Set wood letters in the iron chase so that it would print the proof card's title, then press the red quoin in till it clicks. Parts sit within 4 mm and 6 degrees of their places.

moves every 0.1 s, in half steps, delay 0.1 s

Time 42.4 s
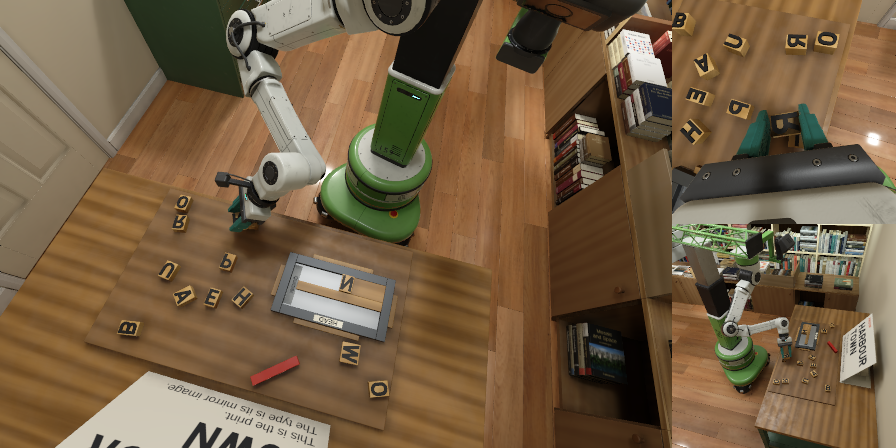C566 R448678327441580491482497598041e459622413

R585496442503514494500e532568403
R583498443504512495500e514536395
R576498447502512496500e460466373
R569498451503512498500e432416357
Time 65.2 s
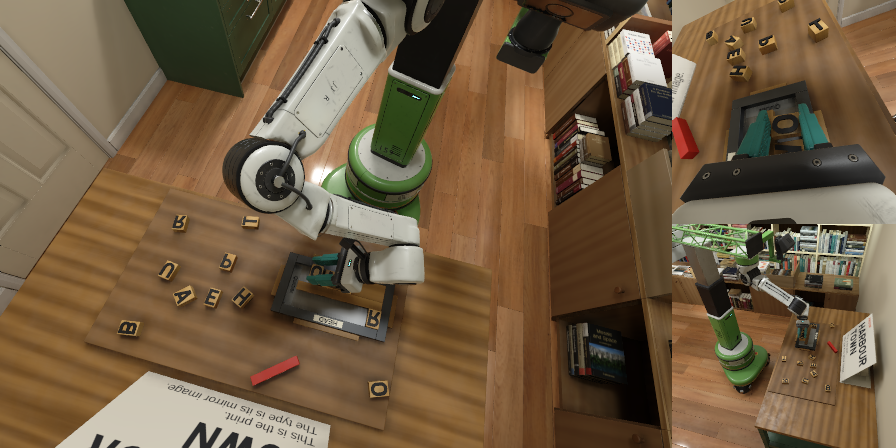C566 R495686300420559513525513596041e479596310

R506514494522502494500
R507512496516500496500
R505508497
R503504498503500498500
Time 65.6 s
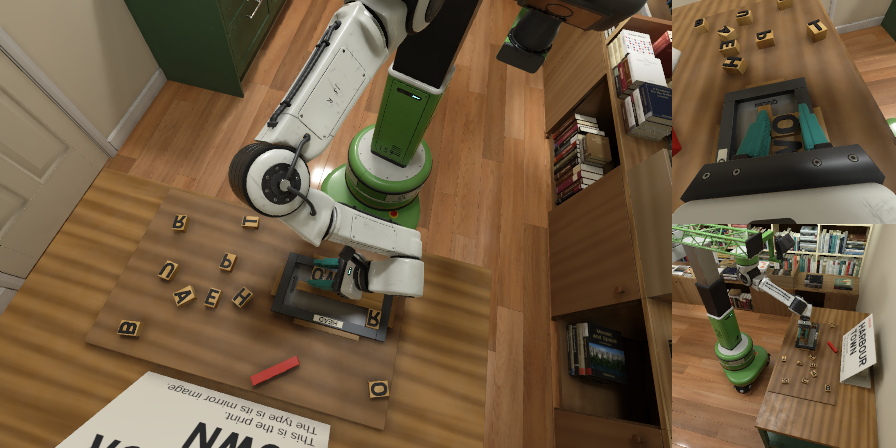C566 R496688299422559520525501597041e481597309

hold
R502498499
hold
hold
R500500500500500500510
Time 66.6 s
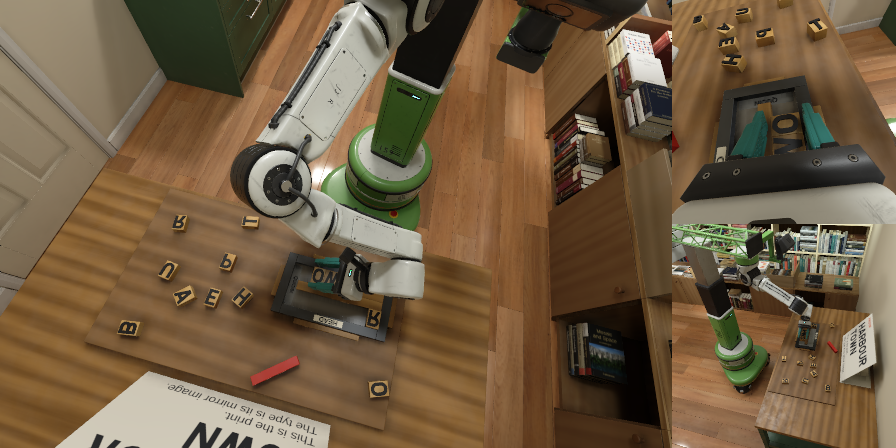C566 R497688298422559521526500597050e481598309

R500496500
R500478500
R495460499
R468458488
R438464476499502498500e461454516
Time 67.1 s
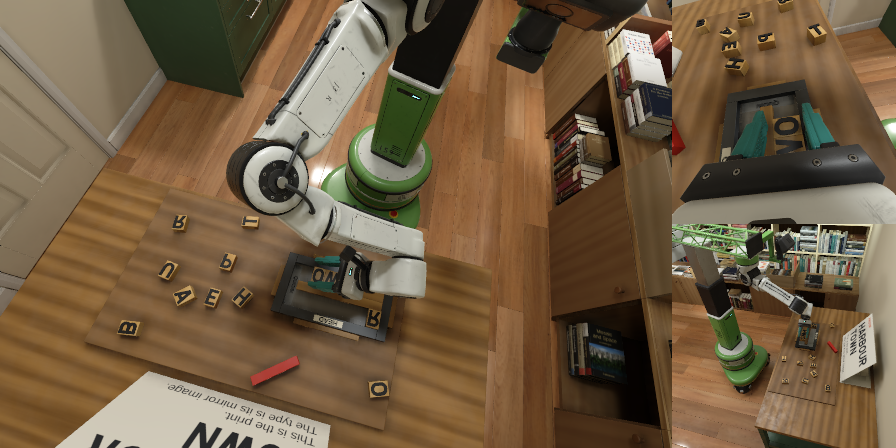C566 R496683298422559521525500597050e478593309

R410474468e455450521
R399482465498504497500e455454526
R394488468498504497500
R394490471500504496500
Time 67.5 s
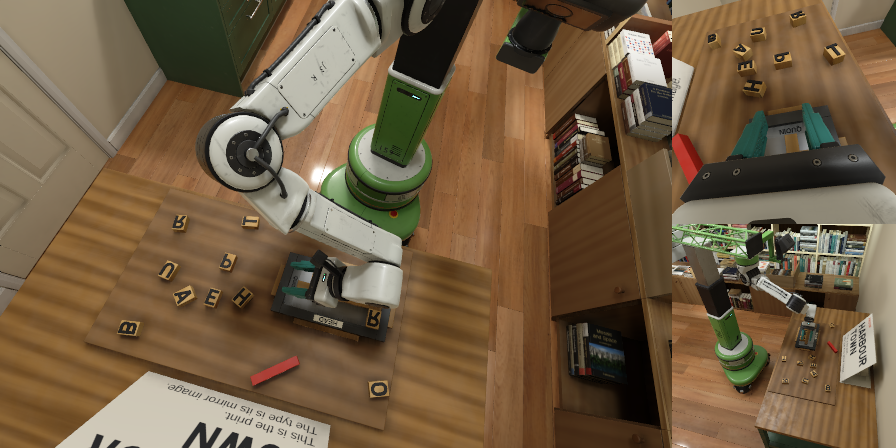C566 R477678291424561522528500596050e468584315

R394494476500504496500
R391496479498504497500e455490546
R391496486498504497500e453506555
R391498495497504495500e449520568
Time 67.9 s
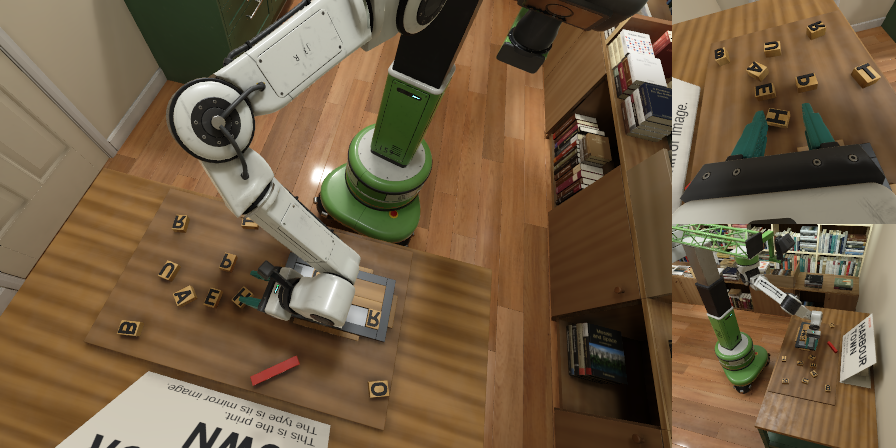C566 R457677287426563524530500595050e462581321

R392500504497504495500e450528577
R390504517497504495500e457530573
R395508530497504495500e459532581
R401510541497504495500e464536583
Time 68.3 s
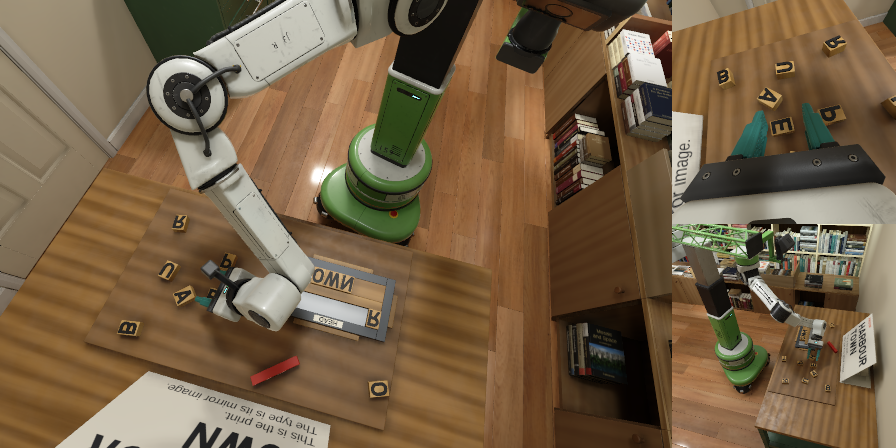C566 R431677288430566526534500594050e450587340

R414518547498504497500e473538578
R432522546499504498500e483534563
R463516528499502498500e492524539
R487506510
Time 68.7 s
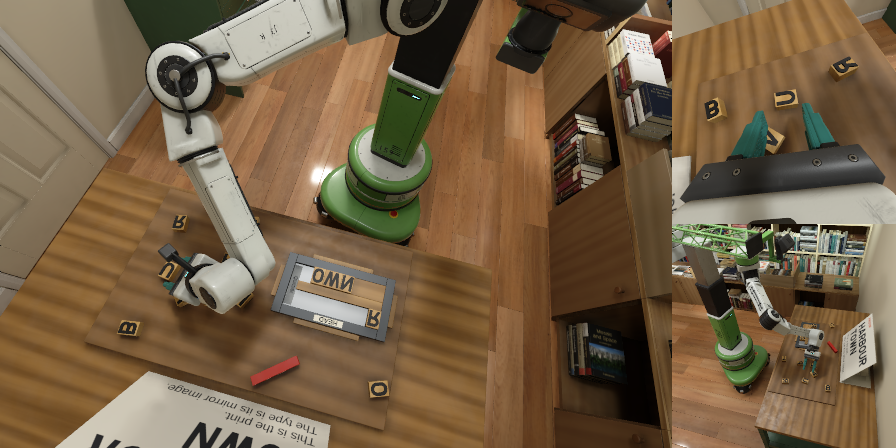C566 R416681296432568527537500593050e446593351

R500500500
hold
hold
R482510508500500500507
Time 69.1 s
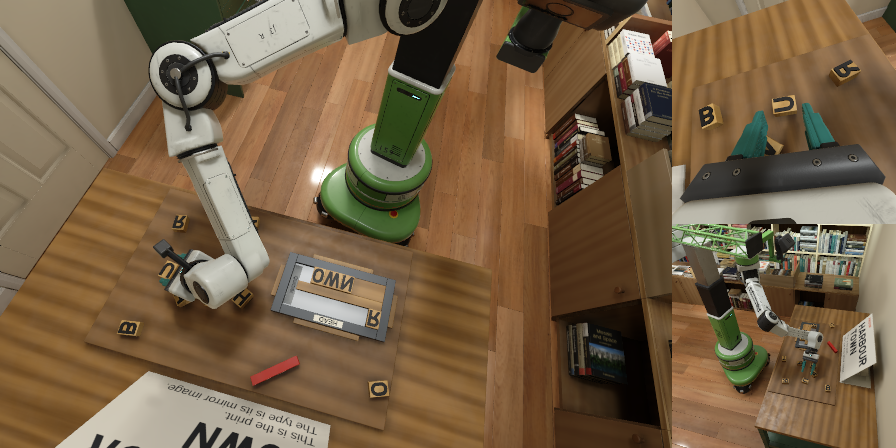C566 R414682298433569527537500593050e446594353

R462524515e502532524
R455530519e503538526
R463528516e504528519
R475524509e505522509
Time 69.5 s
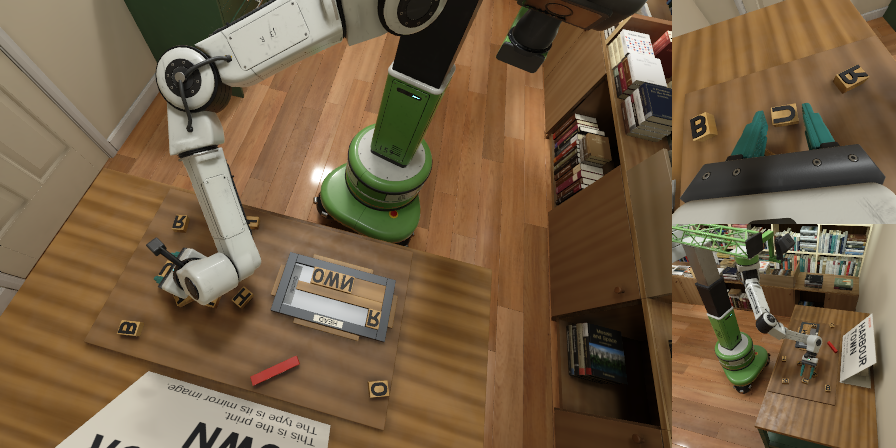C566 R407686300433569527537500593052e446600357

R487524505e508524509
R494514501
hold
hold
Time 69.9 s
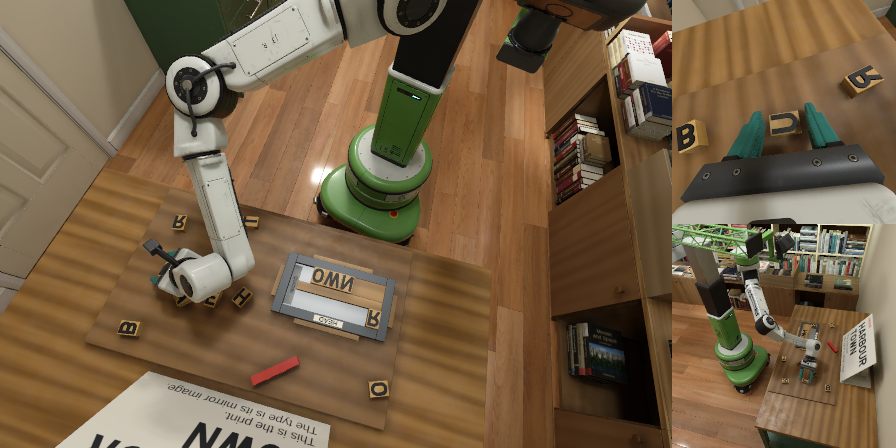C566 R405690301433569527537500593057e447604357

hold
R500498500498500501460
R500498500500500500460
R501500502500500500460
R500500500500500500460
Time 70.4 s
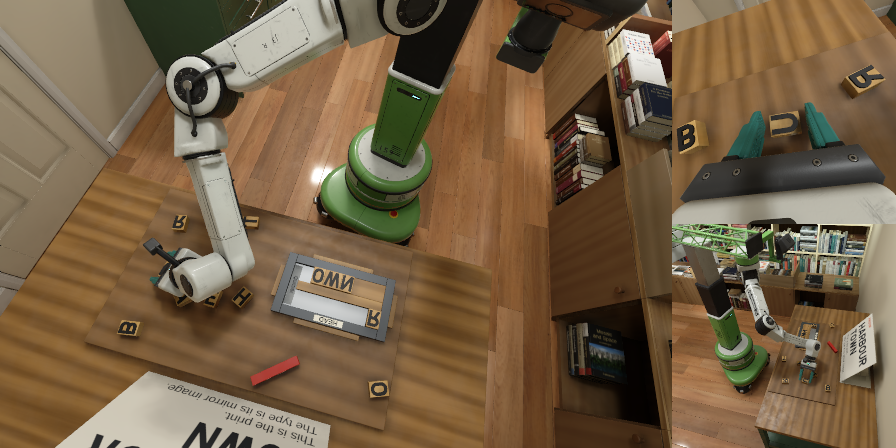C566 R405690301433569527537500593050e447604357

R500500500500500500460
R500500500500500500490
R500486500500500500490
R500464500500498500490
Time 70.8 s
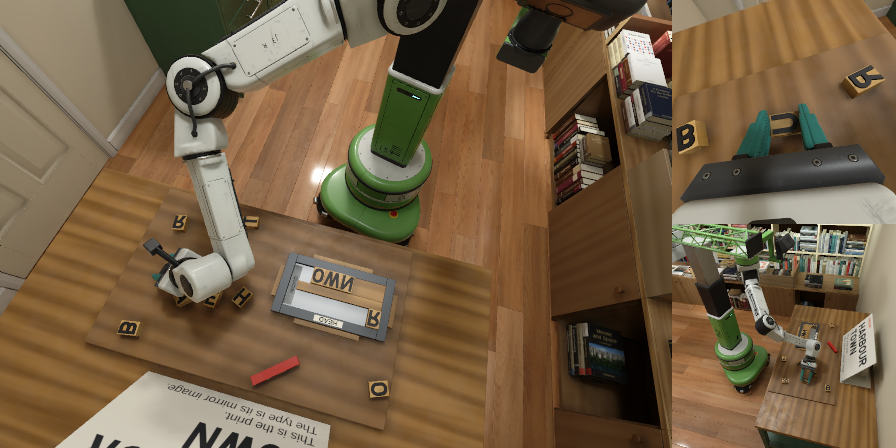C566 R405690301432569527537500593041e447604357

R514450488
R539452468502498499500
R565462449504496500500
R584474441504496500500e517494444
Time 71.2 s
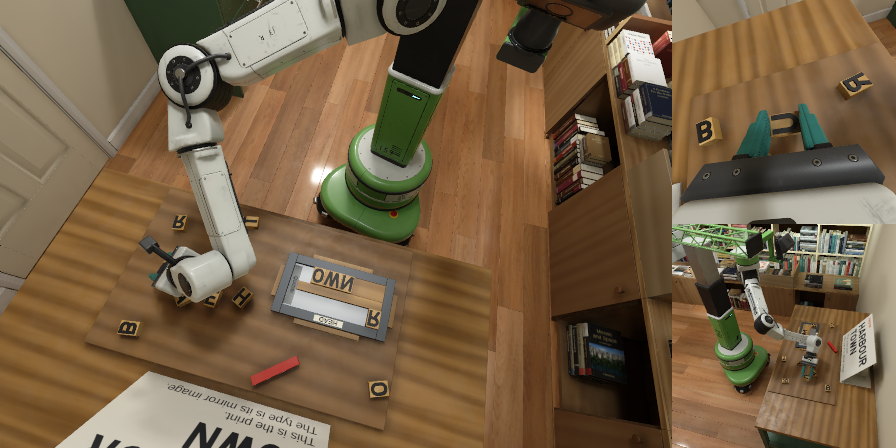C566 R410681297432569526535500594041e446599355

R594484439504496500500e524500440
R598488442503494498500e527504438
R602492449503494498500
R605494454503496498500
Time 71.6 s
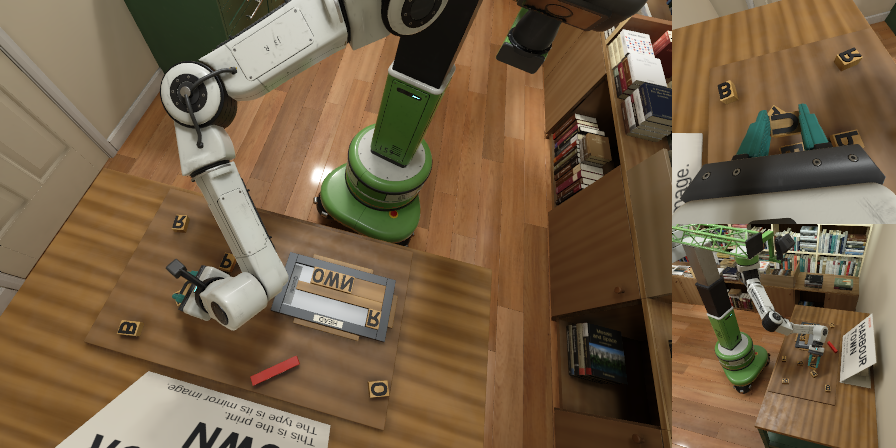C566 R427678286432569525532497595041e450599346

R608496459503496498500
R609496465504496500500
R609498472504496500500e541500439
R611500476504498500500e543474427
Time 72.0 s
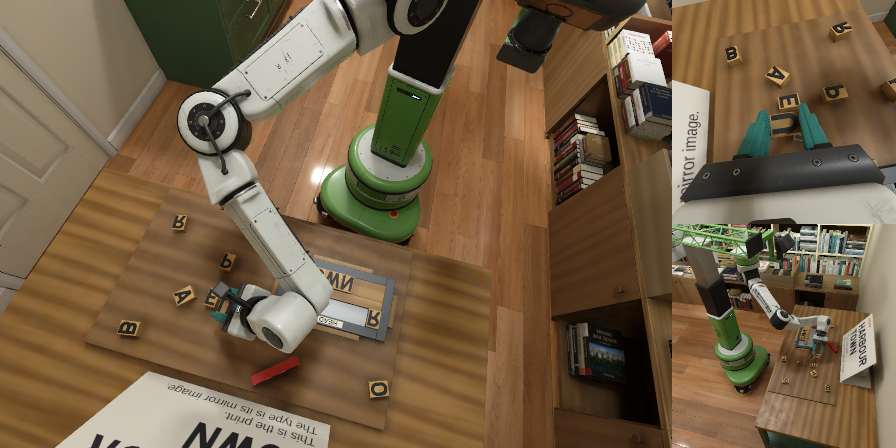C566 R449677277432569525529494596041e457603335

R611500480503498498500e548456419
R614500486503498498500e555462423
R615500492503498498500e560468428
R615504496503498498500e569476431
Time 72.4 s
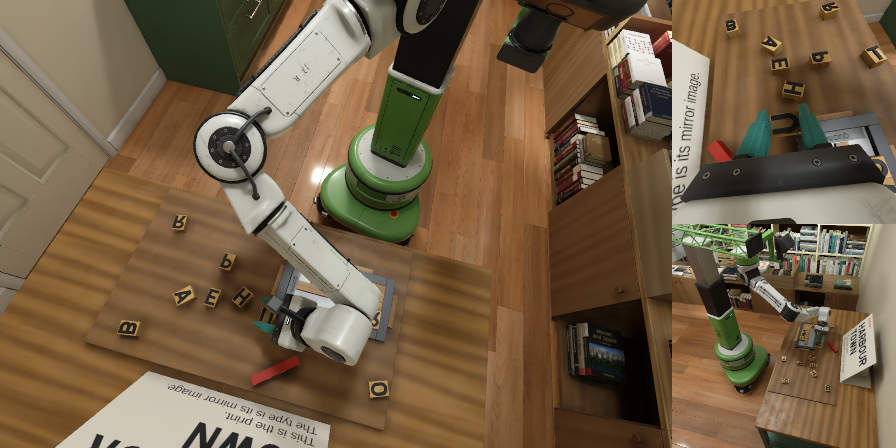C566 R475677273431568525527491596041e471595315

R615504499503500498500e568482442
R614504502503500498500e573490447
R614508506503500498500e576494452
R613510509503498498500e577502458
